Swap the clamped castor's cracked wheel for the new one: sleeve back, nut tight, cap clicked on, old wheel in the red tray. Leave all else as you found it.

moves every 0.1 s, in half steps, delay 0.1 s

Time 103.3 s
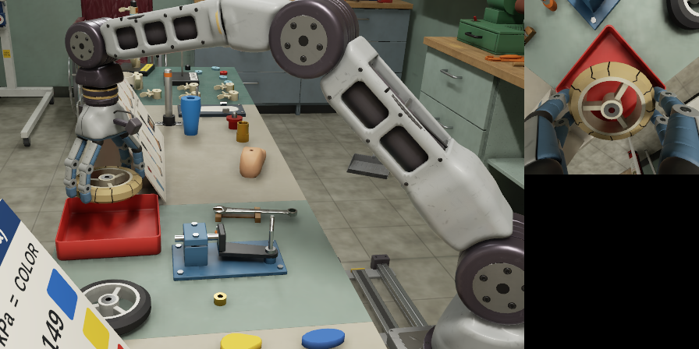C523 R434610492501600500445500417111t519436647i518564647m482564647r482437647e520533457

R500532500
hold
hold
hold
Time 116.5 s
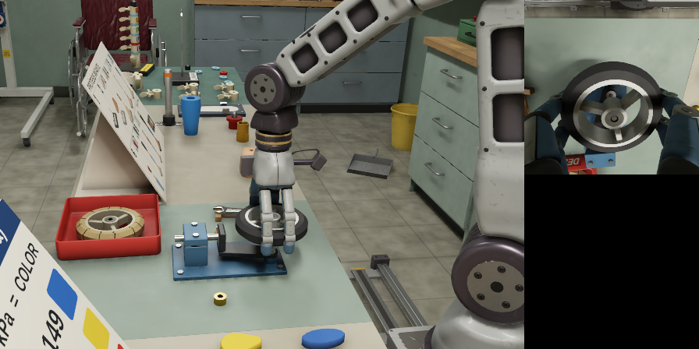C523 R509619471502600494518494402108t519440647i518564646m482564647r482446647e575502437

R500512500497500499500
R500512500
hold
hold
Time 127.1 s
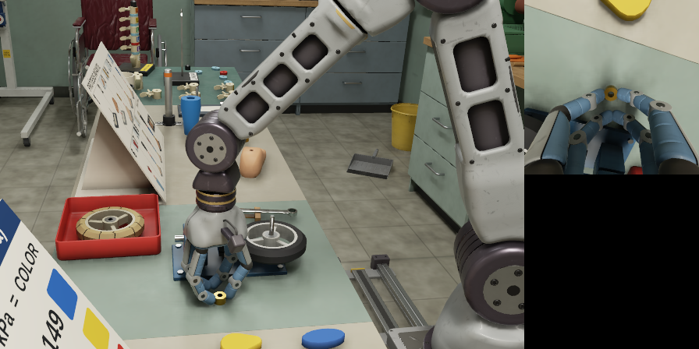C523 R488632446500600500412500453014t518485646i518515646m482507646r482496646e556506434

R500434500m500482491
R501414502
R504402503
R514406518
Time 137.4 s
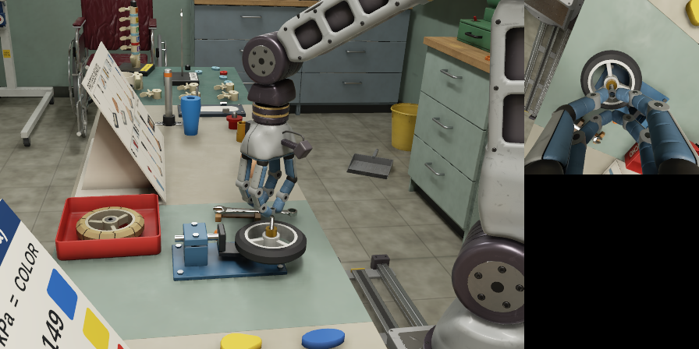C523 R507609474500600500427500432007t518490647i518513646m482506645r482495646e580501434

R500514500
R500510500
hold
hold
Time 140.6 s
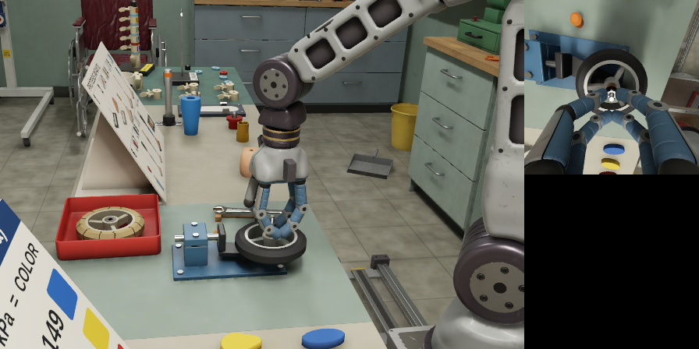C523 R511615466500600500597500524007t518489647i518512646m482506645r482495646e582500432

R489500501500572500500
R494500501500532500500t500512495i500485494m500487494r500513494
Rt500504498i500495498m500495498r500505498
R500500500500502500500t500499500i500500499m500501500r500499500
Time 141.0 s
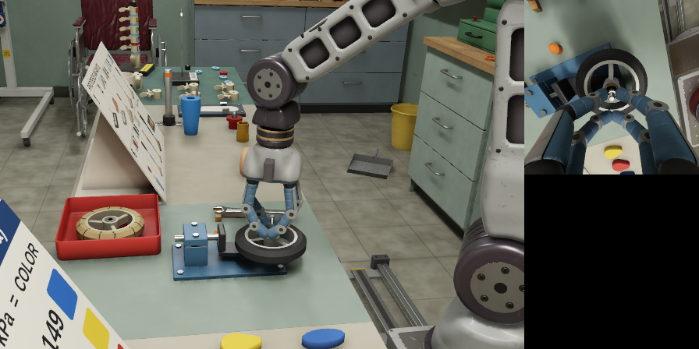C523 R509615466500600500598500481008t518489647i518513647m482506646r482495646e581501433

R500500500500502500500i500500499
R503500501500494500500t500499500i500500499m500501500
R507500501500454500500t500499500i500501500r500500499
R514500502500410500500t500497500i500502500m500502500r500498500
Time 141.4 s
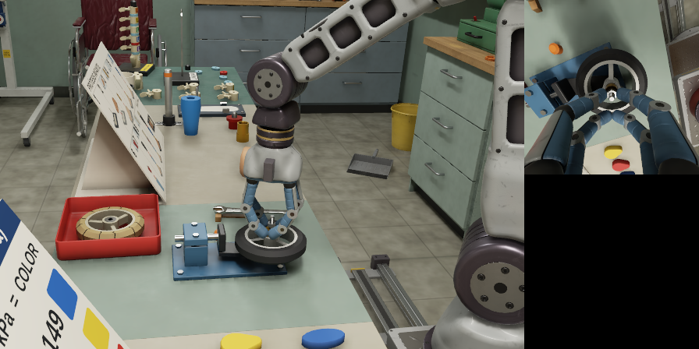C523 R509615466500600500599500485012t518487647i518514646m482508646r482493646e581501433

R517500503500386500500t500494499i500507500m500508500r500491500
R517500507500380500500i500508500m500509500r500490500
R516500510501380502500i500504500m500508500r500491500
R514500513501380502500t500499500i500500501
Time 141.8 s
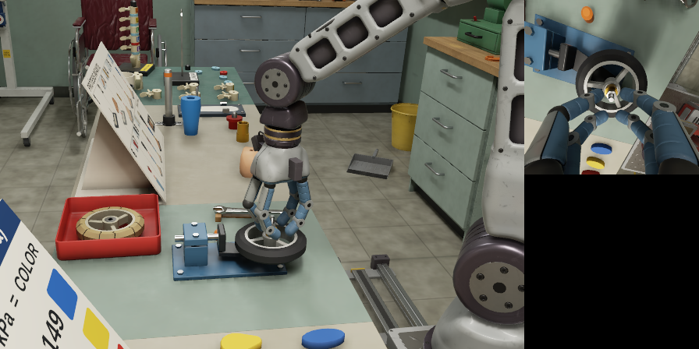C523 R512615467500600500581500559024t518481646i518521646m482515646r482486646e583500432

R510498515500380500500t500501500i500497500m500503501r500497501
R506500517502378499500t500501500
R503500519502378499500
R498500519500378500500
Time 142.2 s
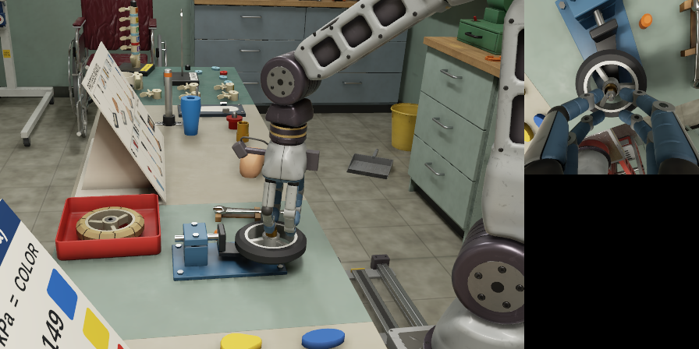C523 R514615470500600500510500600021t518482646i518519647m482518647r482481647e584500432

R494500519500380500500
R490500516500380500500
R488500513500378500500
R486500512500378500500
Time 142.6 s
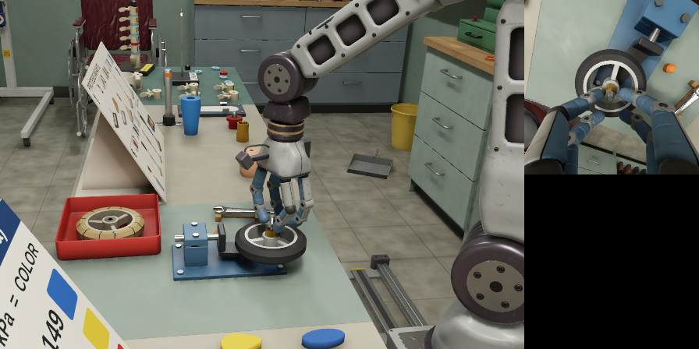C523 R513615474500600500432500574021t518482646i518519646m482519647r482481647e582501433

R484500508500380500500
R482500505500380500500
R482500500500378500500
R482500496501378502500
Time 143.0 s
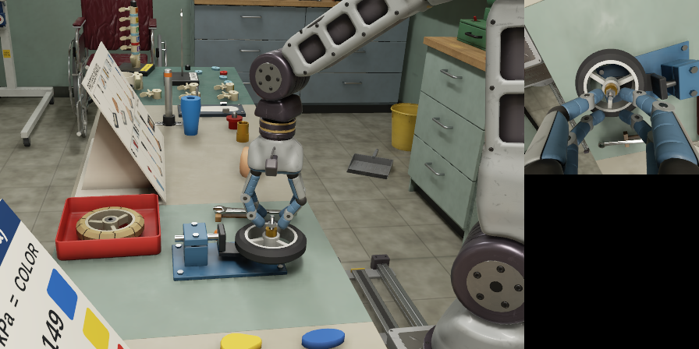C523 R510614475500600500400500498021t518482646i518519646m482519647r482481647e579501435

R483500493501380502500
R486500489500380500500
R486500487500380500500
R489500483500378500500
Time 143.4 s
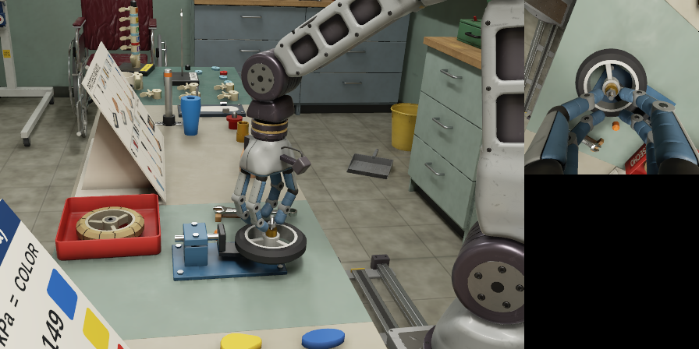C523 R506615473500600500435500424021t518482646i518519646m482519647r482481647e577501435

R493500481500378500500
R498500483500384500500t500501500i500499500m500498500r500502500
R502500486500404500500t500504500i500495500m500494500r500505500
R503500489500430500500t500504500r500505500
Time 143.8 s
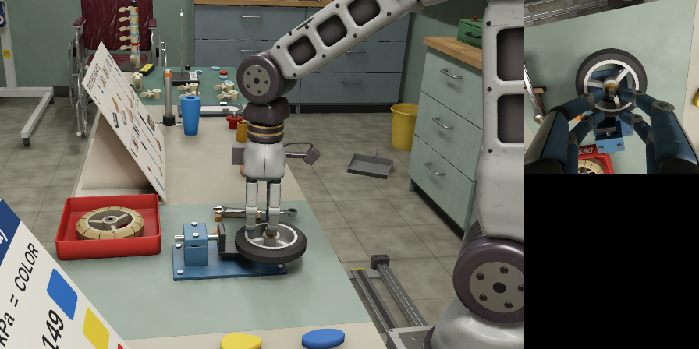C523 R505614470500600500512500401020t518482646i518518646m482518647r482482647e576501435

R502500495500462500500t500504500i500495500m500495500r500505500
R501500497500484500500t500501500i500498499m500497499r500503499
Rt500505498i500492497m500491497r500509497
Rt500510496i500485494m500485493r500515494
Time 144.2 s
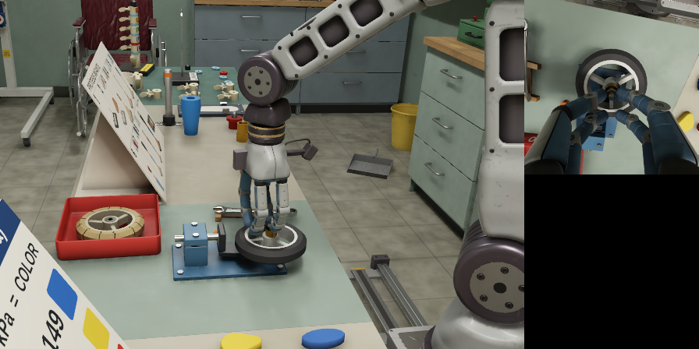C523 R506615469500600500535500406012t518486646i518514647m482513647r482487647e577501434

Rt500513494i500481491m500482491r500518491
Ri500482492m500487493r500513493
Rt500512495i500481492m500487494r500513494
R498500505500526500500
R497500513500572500500
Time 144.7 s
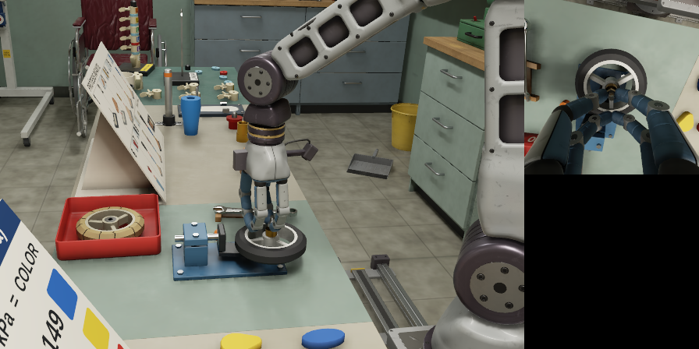C523 R506615469500600500536500407008t518488645i518512646m482505644r482494644e577501434

R498500519500610500500
R503500519500624500500
R507500519500626500500
R511500517500624500500
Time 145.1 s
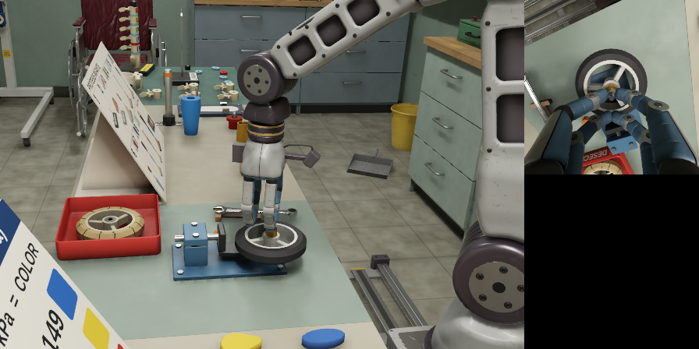C523 R506615472500600500472500404008t518488646i518512646m482505644r482494644e576501435

R514500513500624500500
R516500510500626500500
R517500507500626500500
R518500504500626500500
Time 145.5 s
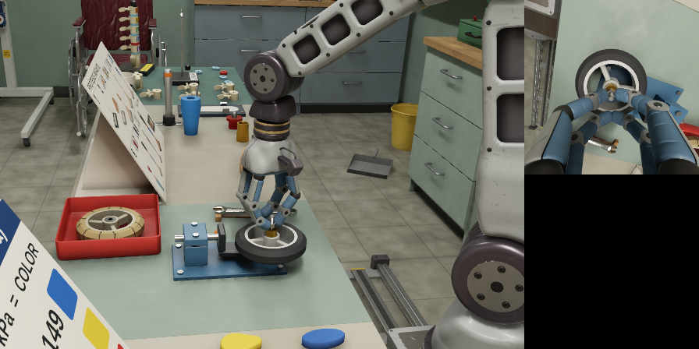C523 R508615475500600500408500460008t518488646i518512646m482505644r482494644e577501435

R518500500500624500500
R518500495500624500500
R517500489499626498500
R513500486500626500500
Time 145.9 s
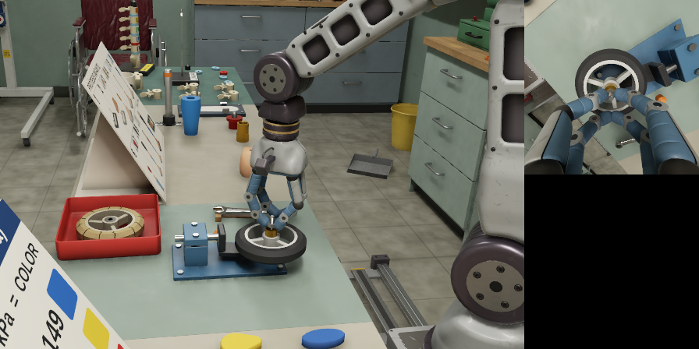C523 R512615474500600500410500544007t518488646i518511646m482505644r482494644e580501434

R510500484500626500500
R507500483500626500500
R502500481498626501500
R497500481500626500500
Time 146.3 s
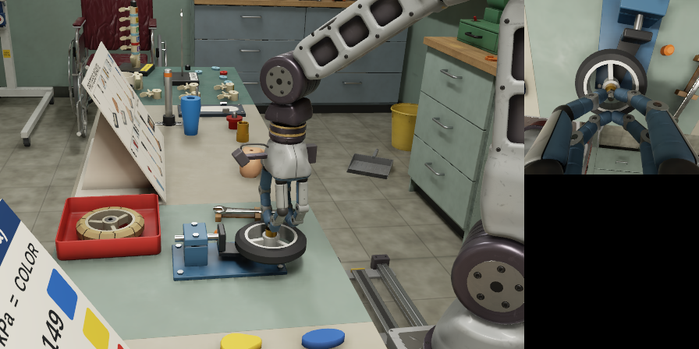C523 R514615471500600500477500597007t518488646i518511646m482505644r482494644e583500432

R494500480500626500500
R491500482500624500500
R486500487498624501500
R483500488498626501500
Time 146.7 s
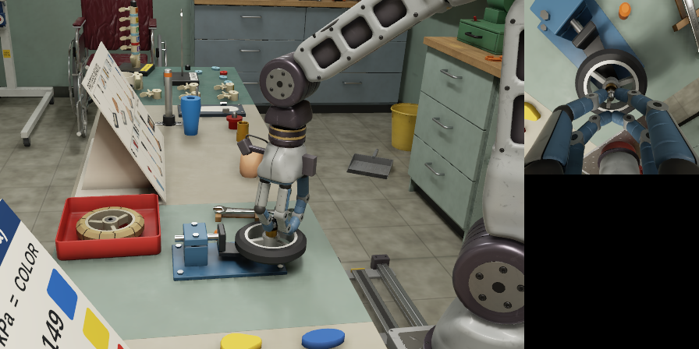C523 R514615468500600500560500580008t518488646i518512646m482505644r482494644e584500431

R480500492500626500500
R480500497500626500500
R484500499500600500500i500483492m500488494r500512494
R491500500500554500500
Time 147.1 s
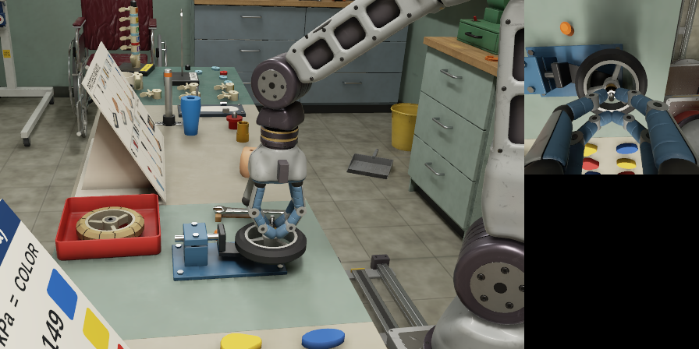C523 R510615466500600500600500505007t518488646i518512646m482505644r482494644e582501432

R496500502500518500500t500506498i500491497m500494498r500506498
R498500501t499500500i500499500m500499500r500501500
R498500501500502500500t500499500i500501500m500501500r500499500
hold
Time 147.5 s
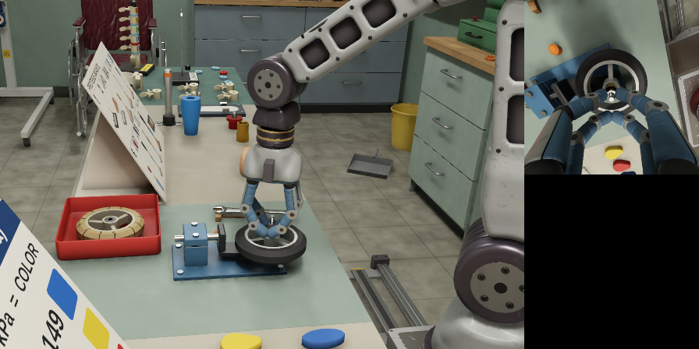C523 R509615466500600500598500481009t518488646i518513647m482506645r482494645e581501433

R504500500500476500500t501499499i500500499m500501499r500499499
R511500499500430500500t500498500
R517500503500394500500t500495500i500504499m500505500r500495500
R518500504500382500500i500505500m500508502r500492502
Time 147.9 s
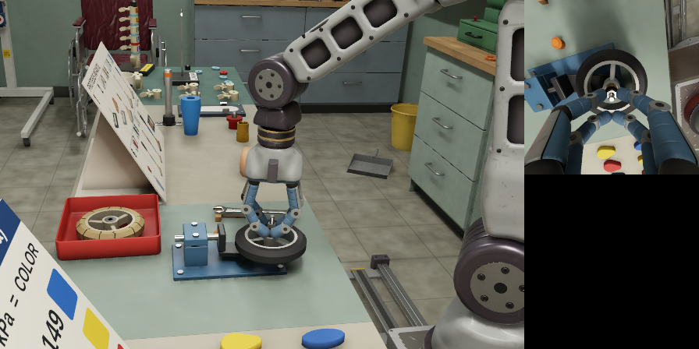C523 R510615466500600500600500500012t518486646i518515646m482507644r482492644e581501432

R518500509500380500500m500509502r500492502
R514500511500380500500i500502501m500507502r500494502
R512500514500378500500r500496501
R508500516500378500500t501500501
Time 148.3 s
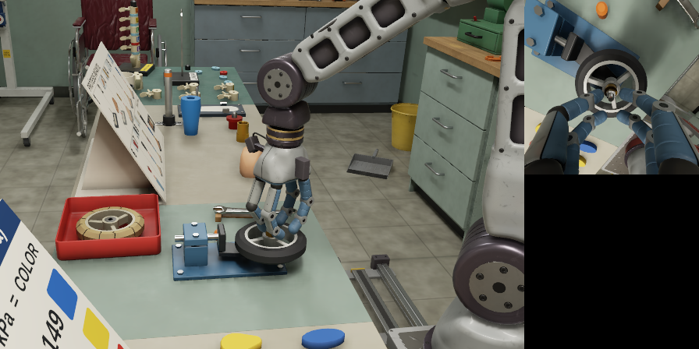C523 R513615467500600500567500574021t518482646i518519646m482516646r482484646e583500432

R505500518500378500500i500499500
R501500520500380500500m500501500
R497500520500380500500r500499500
R493500517501380502500
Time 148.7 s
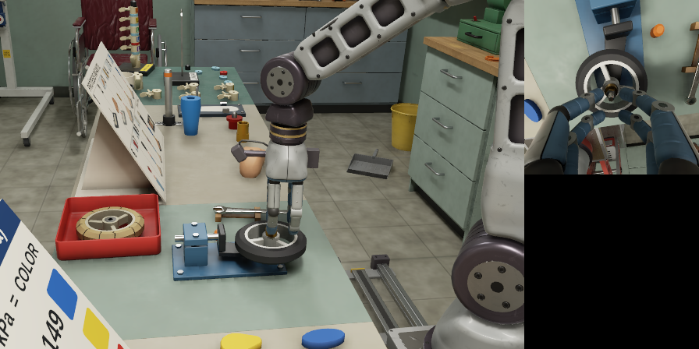C523 R514615471500600500489500599021t519482647i518519647m482518646r482482646e583500432

R489500514501378502500
R487500514500378500500
R483500511502378499500
R483500506500380500500
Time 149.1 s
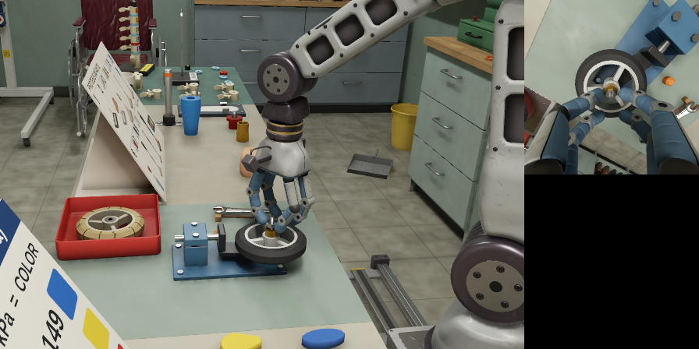C523 R512615474500600500418500557021t519482647i518518647m482518646r482482646e581501434

R483500502500380500500
R481502498500380500500
R481500494500378500500
R482500491500378500500
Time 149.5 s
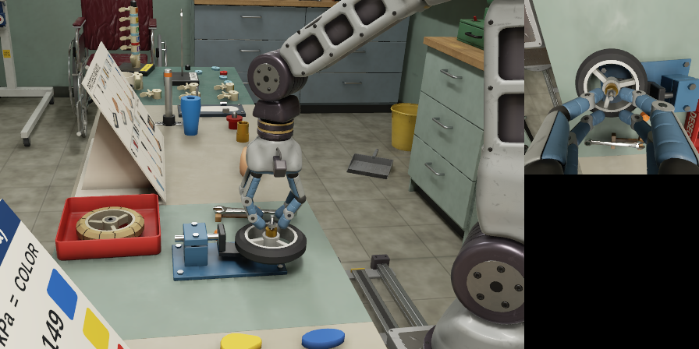C523 R509615475500600500401500487021t519482647i518518647m482518646r482481646e578501435

R486500487500380500500
R490500485501380502500
R494500483501380502500
R495500482500378500500
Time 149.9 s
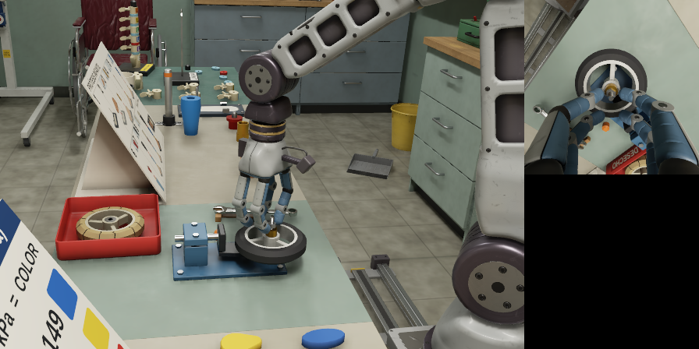C523 R506615473500600500453500412021t519482647i518518647m482518646r482481646e576501435

R498500483500392500500t500504500i500496500m500497500r500503500
R500500487500416500500t500506500i500495500m500496500r500505500
R503500492500446500500t500506500i500495500m500496500
R503500496500474500500i500496500m500496500r500505500
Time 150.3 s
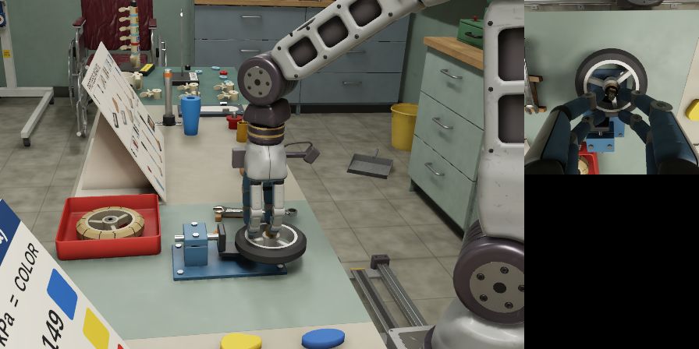C523 R505615470500600500519500402017t519484647i518517647m482517646r482483646e577501435

Rt500503499i500496499m500497499r500503499
R500500500t500508496i500488495m500490496r500510496
R500500500500500500500t500513493i500482491m500484492r500515492
hold
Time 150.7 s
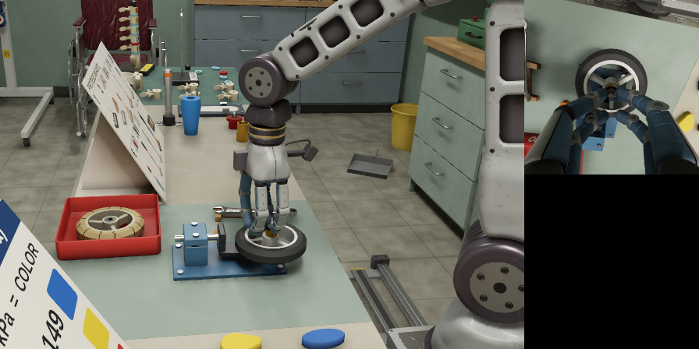C523 R506615469500600500536500407009t519488647i518513647m482511645r482489645e577501434

Rt500513494i500482491r500510495
R498498501500508500500i500482492m500491496
R497498508500548500500
R498498514500594500500
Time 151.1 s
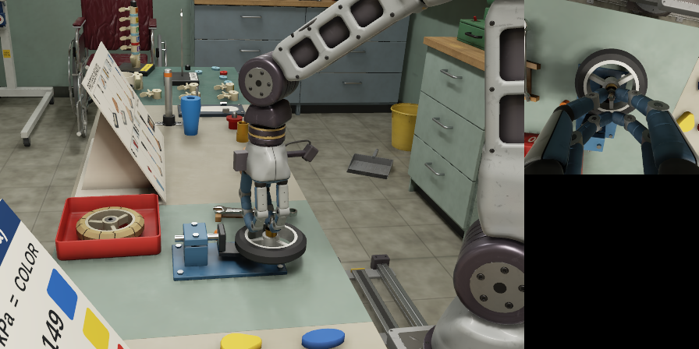C523 R506615469500600500534500406008t519488646i518512646m482506643r482494643e577501434

R501498520500620500500
R503500519500624500500
R507500519499626498500
R513498516499626498500
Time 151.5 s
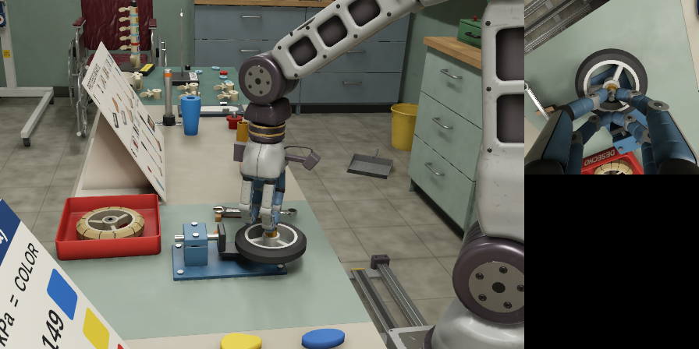C523 R506615472500600500462500407008t519488646i518512646m482506643r482494643e576501435

R515498512500626500500
R517498507500626500500
R518498504500626500500
R518500500500624500500
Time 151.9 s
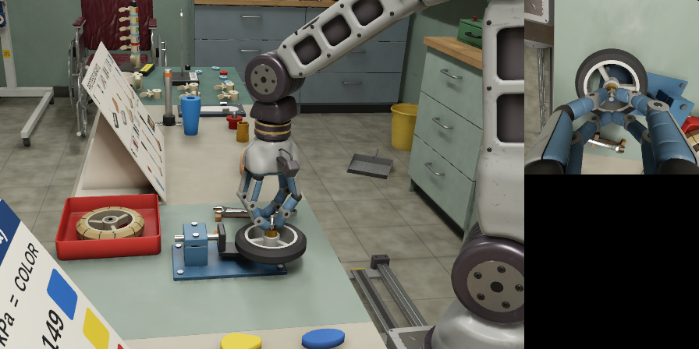C523 R509615475500600500405500470008t519488646i518512646m482506643r482494643e577501435

R519500497500624500500
R517498494500626500500
R514498488500626500500
R511500486498626501500
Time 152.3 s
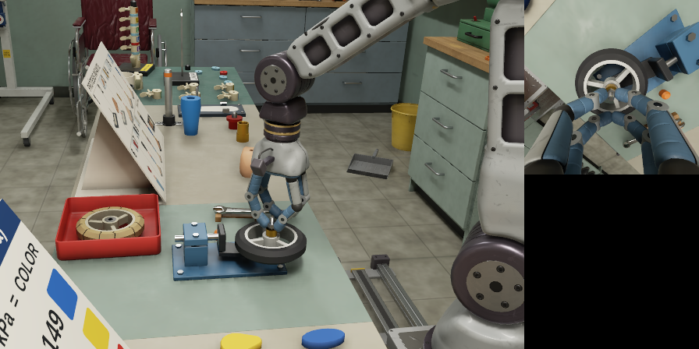C523 R512615474500600500416500554008t519488646i518512646m482506643r482494643e580501434

R508500485498626501500
R504498482500626500500
R499498480500626500500
R495500482500626500500
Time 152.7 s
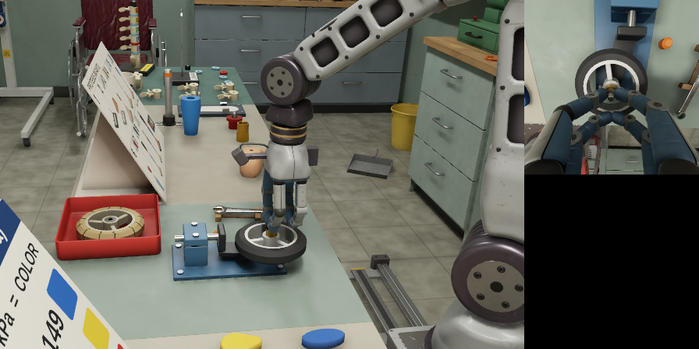C523 R514615471500600500487500599008t519488646i518512646m482506643r482494643e583500432

R492500484500626500500
R487498484500624500500
R485498488500624500500
R482500491500626500500
